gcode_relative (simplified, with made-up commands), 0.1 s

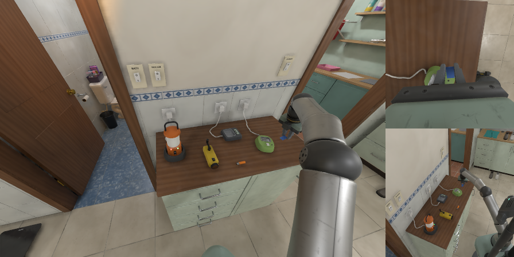R 734 164 950, 20 -10 -97, -46 -89 0, 20. Base. Camera -4 207 1439, 57 51 -64, 67 -75 0

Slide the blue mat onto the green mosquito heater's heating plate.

G91 G1 X-1.9 Y6.4 Z2.1 A-0.3 B-0.9 C-3.8 S17.9
